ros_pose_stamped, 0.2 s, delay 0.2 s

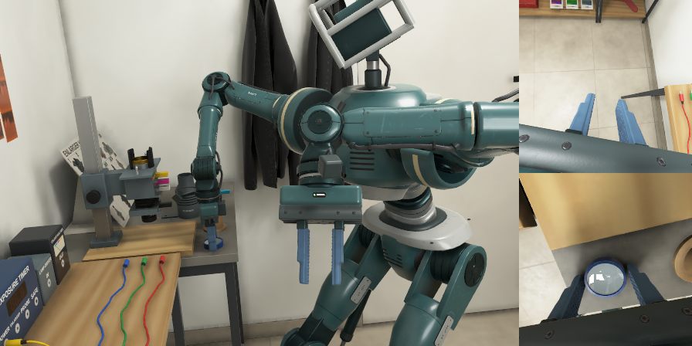R 319 -327 14, 0 1 -100, -49 -87 -1, 63. L 497 354 238, 36 35 -87, 70 -71 0, 32. Base. Camera 884 834 562, -51 -81 -27, -83 55 -7
right_pose: {position: {x: 0.3191, y: -0.3272, z: 0.0136}, orientation: {x: -0.967, y: 0.253, z: 0.001, w: 0.003}}
right_gripper: {position: 0.0631}
left_pose: {position: {x: 0.4966, y: 0.3542, z: 0.2385}, orientation: {x: -0.895, y: -0.366, z: -0.238, w: 0.096}}
left_gripper: {position: 0.0318}
base: {forward: 0.0000, left: 0.0000, turn_left: 0.000}

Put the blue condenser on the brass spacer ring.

right_pose: {position: {x: 0.3190, y: -0.3271, z: 0.0138}, orientation: {x: -0.967, y: 0.253, z: 0.001, w: 0.004}}
right_gripper: {position: 0.0456}
left_pose: {position: {x: 0.4965, y: 0.3542, z: 0.2384}, orientation: {x: -0.894, y: -0.366, z: -0.239, w: 0.096}}
